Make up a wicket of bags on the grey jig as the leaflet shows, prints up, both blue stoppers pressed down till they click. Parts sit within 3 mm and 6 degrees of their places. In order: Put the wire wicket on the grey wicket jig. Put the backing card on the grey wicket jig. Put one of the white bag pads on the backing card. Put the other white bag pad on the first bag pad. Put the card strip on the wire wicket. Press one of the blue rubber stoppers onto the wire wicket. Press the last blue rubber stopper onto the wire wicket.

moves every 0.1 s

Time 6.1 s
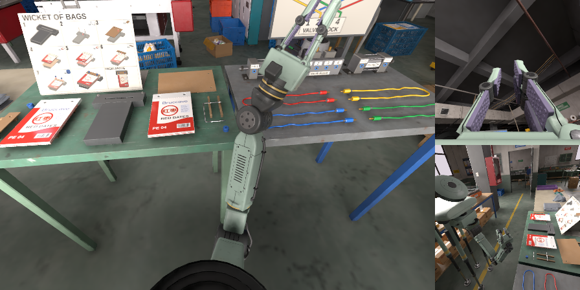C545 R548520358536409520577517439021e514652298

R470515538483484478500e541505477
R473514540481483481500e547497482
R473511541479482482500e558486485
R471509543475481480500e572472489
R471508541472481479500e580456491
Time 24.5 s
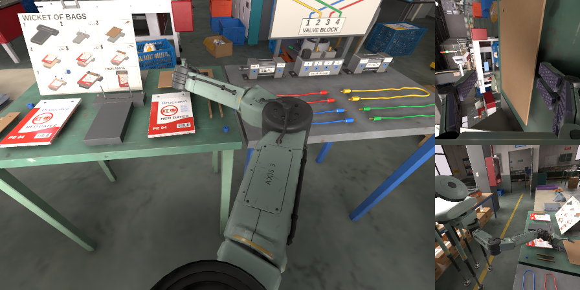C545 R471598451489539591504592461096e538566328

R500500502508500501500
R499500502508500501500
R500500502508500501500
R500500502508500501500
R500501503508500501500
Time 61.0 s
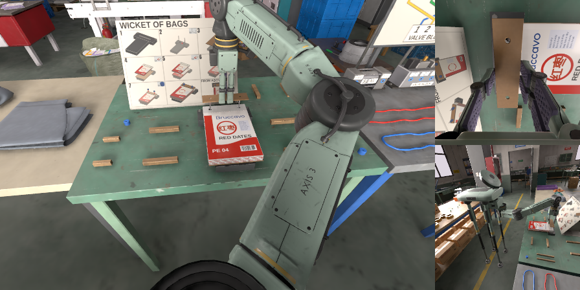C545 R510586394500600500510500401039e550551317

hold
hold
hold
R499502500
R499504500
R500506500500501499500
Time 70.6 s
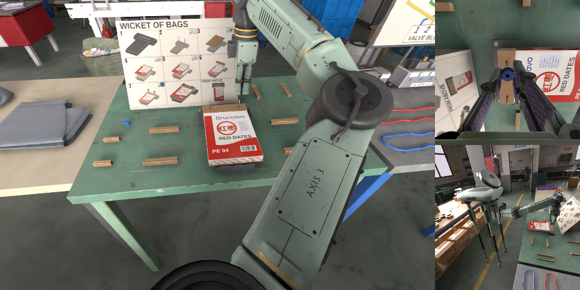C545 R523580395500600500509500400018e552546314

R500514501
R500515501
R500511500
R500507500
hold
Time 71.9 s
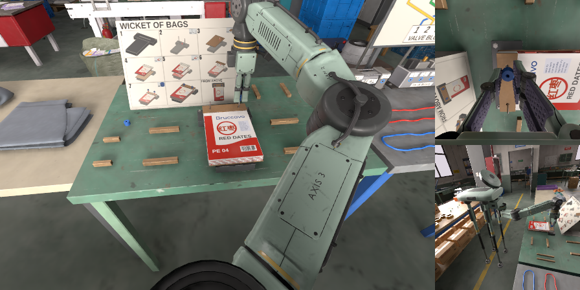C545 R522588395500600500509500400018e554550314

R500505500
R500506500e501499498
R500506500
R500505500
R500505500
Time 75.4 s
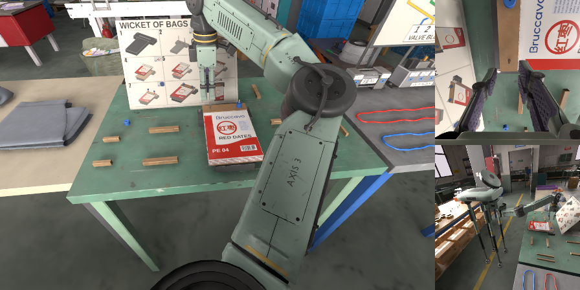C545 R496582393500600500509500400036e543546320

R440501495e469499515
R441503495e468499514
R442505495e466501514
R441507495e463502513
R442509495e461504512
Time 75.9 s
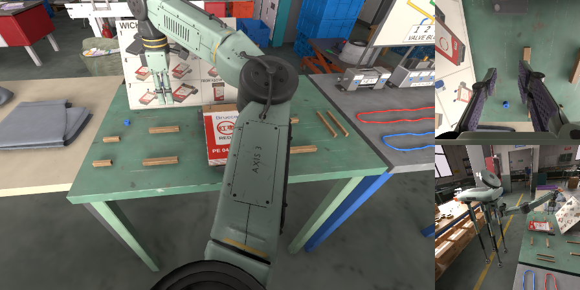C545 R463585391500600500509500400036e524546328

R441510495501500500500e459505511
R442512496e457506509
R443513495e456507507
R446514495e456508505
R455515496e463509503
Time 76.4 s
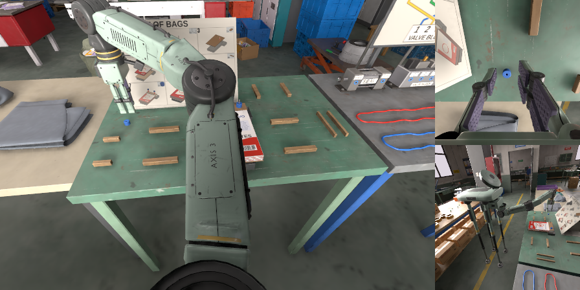C545 R431591389501600500509500400036e499550333

R473517498e480508502
R490517500
R499510500
R501502500500499500500
hold
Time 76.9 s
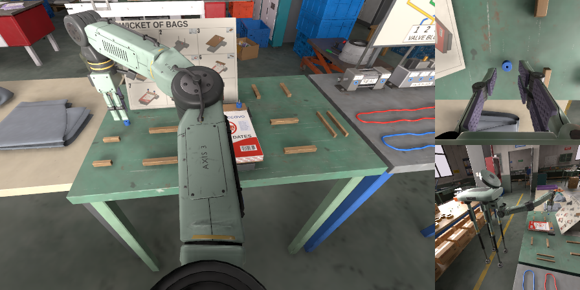C545 R424598388501600500510500400036e494553334

hold
R500512501500500501500
R499522501
R500523501
R500517500500500500464
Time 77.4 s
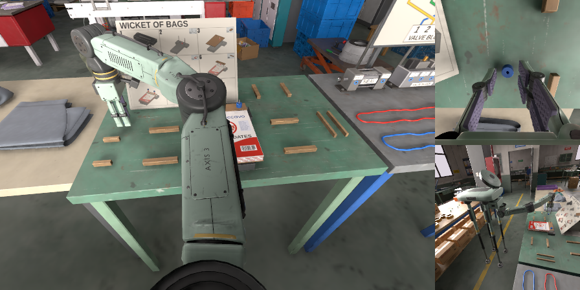C545 R424605388500600500510500400036e495557335

R500510500
R500503500
hold
hold
hold
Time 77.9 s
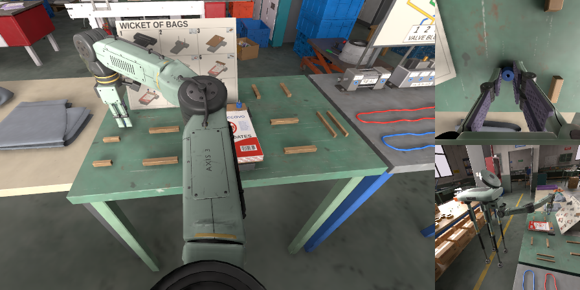C545 R424607388500600500510500400018e496558335

hold
hold
R500498500
R502488500e499491498
R506477500e503486496
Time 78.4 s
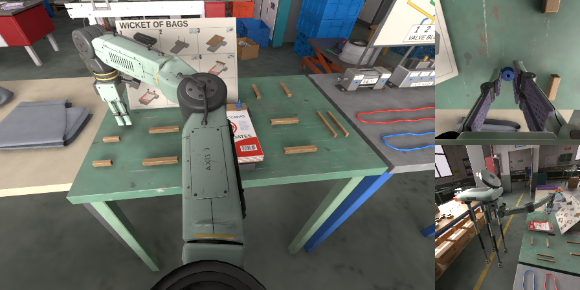C545 R424605388500600500510500400018e496557335

R524473502e517486497
R542476503e535487496
R553480504e543489495
R555481504e542491493
R556482504e541491490
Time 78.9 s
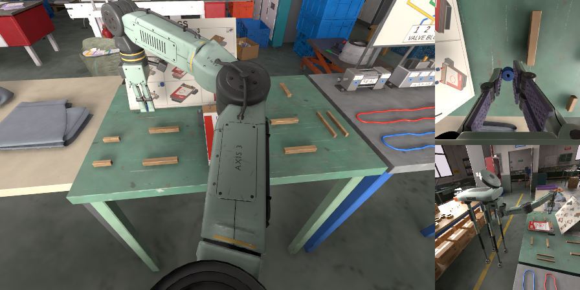C545 R449591390499600501510501400018e514550332

R556483504e538492489
R557482504e536492487
R556482504e533493486
R558482504e531493486
R555482504e527494486
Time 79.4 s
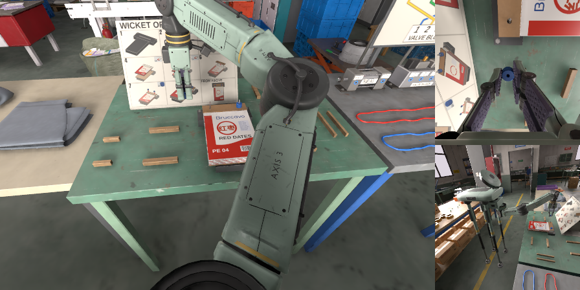C545 R481581391499600500510500400018e534546324

R550484504e522494487
R543488503e518496489
R528499502e513501493
R514509501e509505497
R504510501e504504499
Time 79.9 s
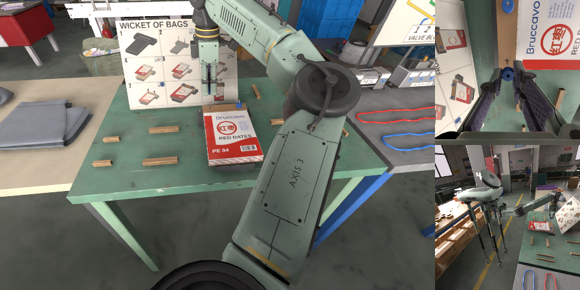C545 R497580392500600500510500400018e543545319

hold
hold
hold
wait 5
R500506500
R500513500
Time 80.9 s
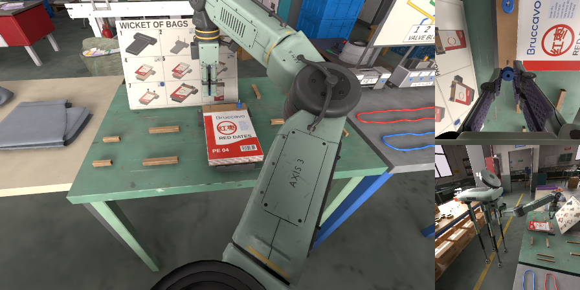C545 R497581392500600500510500400018e544546319

R500515501
R500512501
R500506500
hold
hold
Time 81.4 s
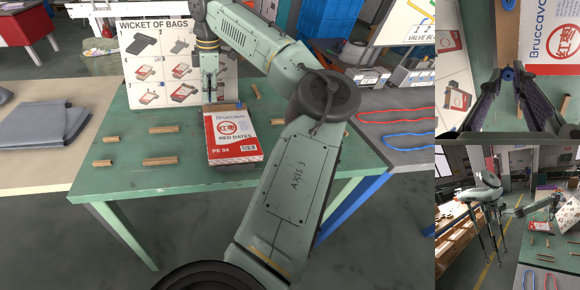C545 R497586393500600500510500400018e545548319

R500500500
R500501500
R500502500
R500504500
R500505500
R500506500
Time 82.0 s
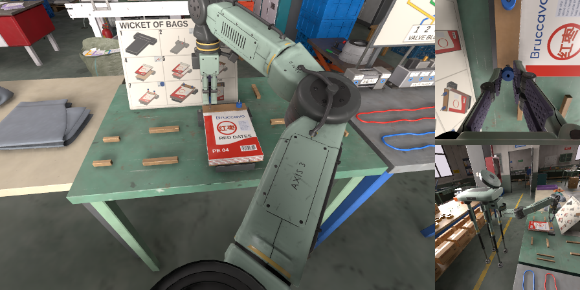C545 R497588393500600500510500400018e546549320

R500506500
R500506500
R500506500
R500505500
R500505500
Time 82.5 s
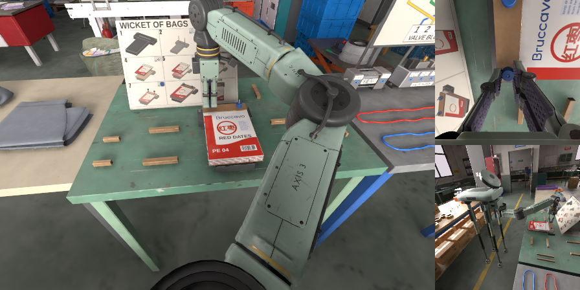C545 R497591393500600500510500400018e546551320

R500506500e502499498
R501506500
R500505500
R500505500
R500506500
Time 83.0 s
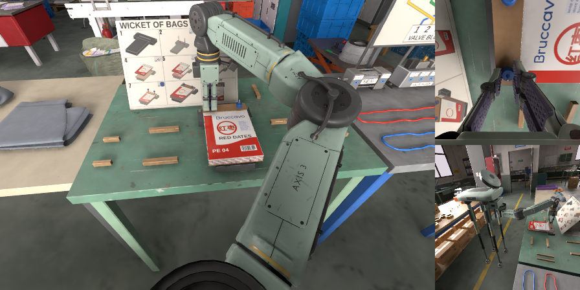C545 R497594393500600500510500400018e547552319

R500506500
R500506500
R500506500
hold
hold
R500501501
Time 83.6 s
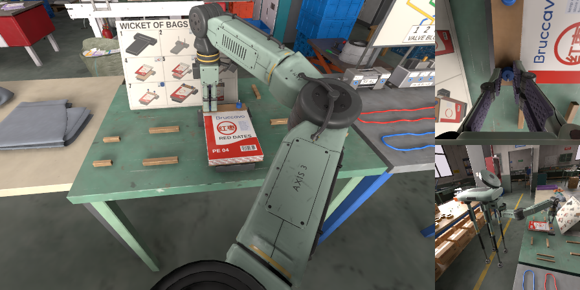C545 R497594393500600501510501400018e547552320

hold
hold
R500501500
hold
hold
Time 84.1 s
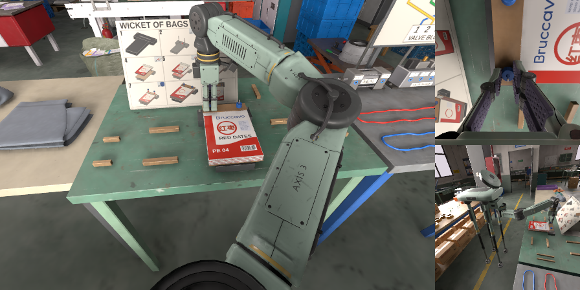C545 R497594393500600500510500400018e547552320

R500501500500500500515
hold
hold
hold
hold
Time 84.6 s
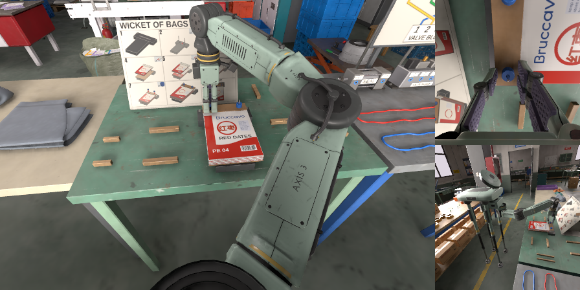C545 R497595392500600500510500400033e547552320

hold
R500493500
R500481500
R501470494500500500540
R502464483500500500540e504482490
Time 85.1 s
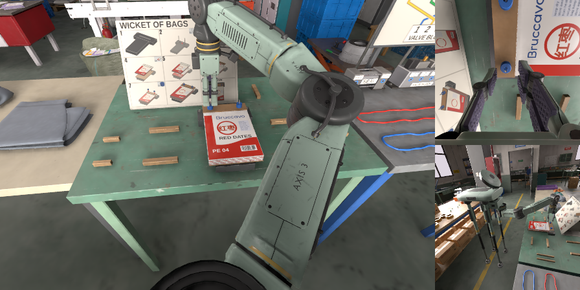C545 R498585390500600500510500400037e546549319

R504464471500500500540e512479483
R504466461500500500540e518480477
R504474463e517486479
R503483472e512491485
R502490483
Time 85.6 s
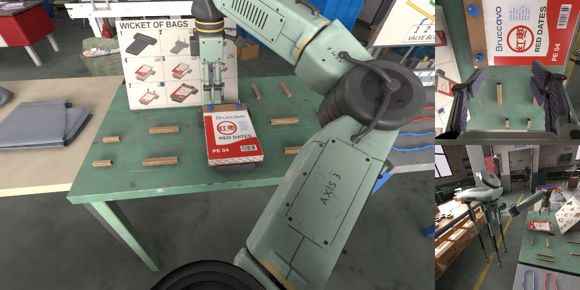C545 R499571374500600501510501400075e554540309

hold
R500500499
hold
hold
hold
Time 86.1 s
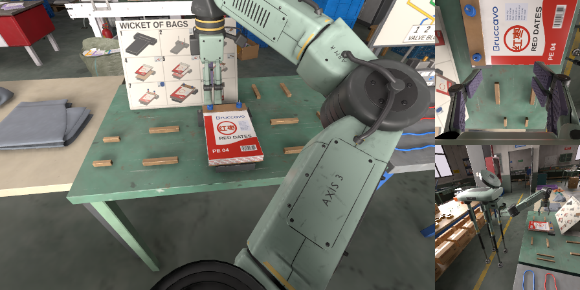C545 R499570372500600500510500400081e555540308

R500500500
hold
hold
hold
hold
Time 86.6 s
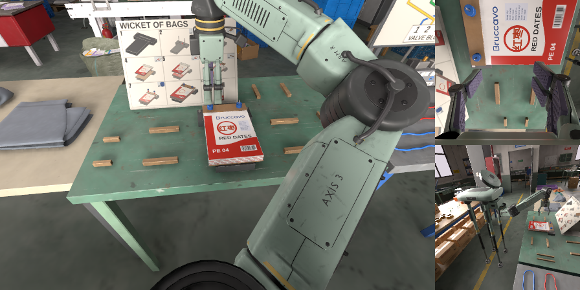C545 R499570372500600500510500400081e555540308

done
